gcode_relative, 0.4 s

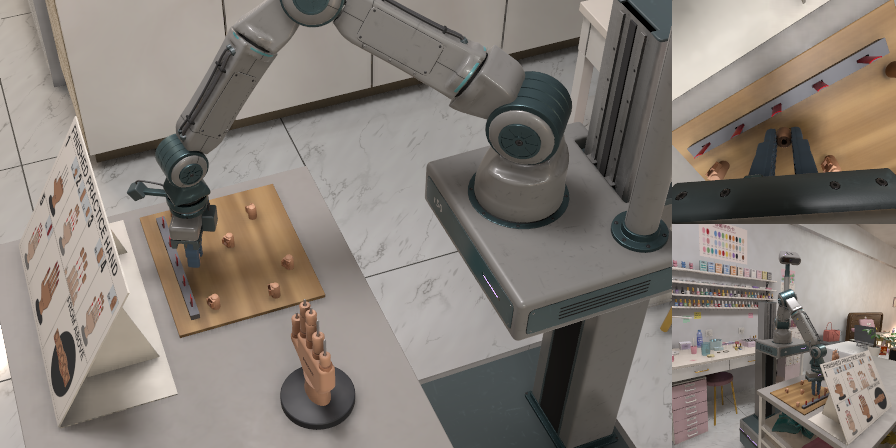R 569 -207 38, 1 0 -100, -43 -90 -1, 16. Base. Camera 796 1143 1470, -24 -66 -71, -93 35 -1

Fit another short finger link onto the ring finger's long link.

G91 G1 X-10.6 Y37.1 Z76.8 A-0.1 B-0.2 C-0.5 S6.2
